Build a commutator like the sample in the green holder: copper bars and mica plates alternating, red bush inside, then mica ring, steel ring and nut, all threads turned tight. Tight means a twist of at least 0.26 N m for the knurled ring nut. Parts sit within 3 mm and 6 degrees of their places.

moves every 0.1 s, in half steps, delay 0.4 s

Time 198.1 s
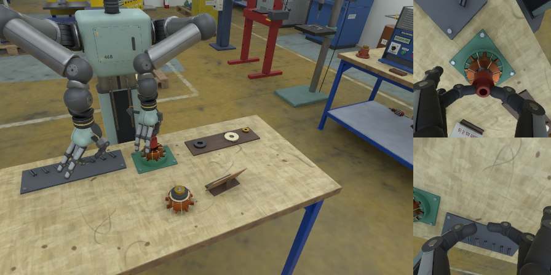C535 R410652430500600500438501422015t500483629i523603629m500515630r477603629e350551467 L450665481501600499533500594019t500521629i523423645m500485630r477423645e498563527

L499518503
L499512503
L499506503
L499502503
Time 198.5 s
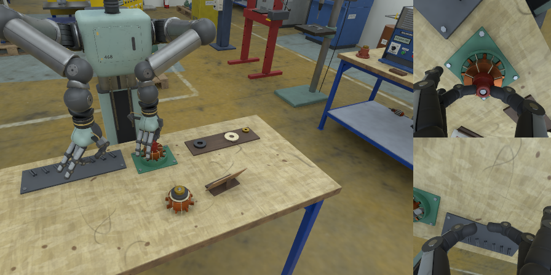C535 R410652430500600500438501422015t500483629i523603629m500515630r477603629e350551467 L451672481501600499533500594019t500521629i523423645m500485630r477422645e497566526

hold
hold
L499500503t500496498m500506497
Lt500499499m500502499
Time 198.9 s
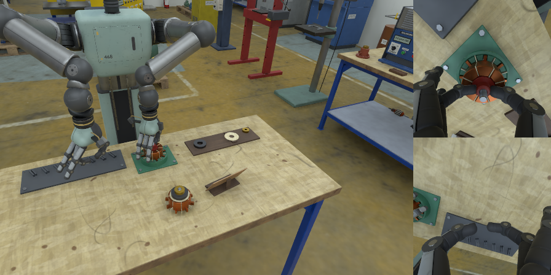C535 R410652430500600500438501422015t500483629i523603629m500515630r477603629e350551467 L451674481501600499533500594019t500521629i523423645m500485630r477422645e497567526

Lt500501500m500499500
hold
Lt500501500
Lt500501500m500499500
L501488502t500503500m500497500
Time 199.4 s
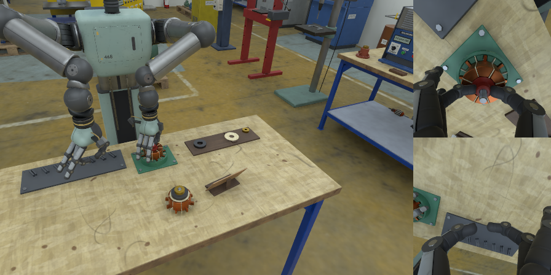C535 R410652430500600500438501422015t500483629i523603629m500515630r477603629e350551467 L451675481501600499533500594021t500522629i523423645m500484631r477422645e497568526

L501472502501500502500t500507500i500492496m500491500r500492496
L501446502t500505500i500484491m500493500r500485491
L502428504501500502500t500503500i500481488r500481488
L502426504t500500501i500485490r500484490e501456515
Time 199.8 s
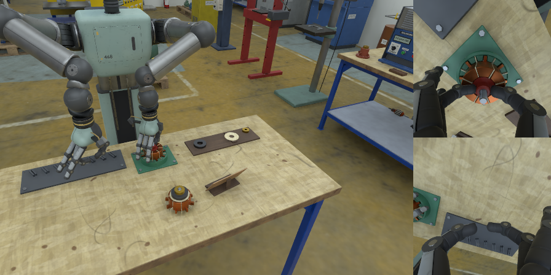C535 R410652430500600500438501422015t500483629i523603629m500515630r477603629e350551467 L450674481501600499533500594024t500523629i523423645m500482631r477423645e497567526

L502434504t500499500i500490492r500489492
L499456503i500493495r500494495
L499478503r500496497
L501492502
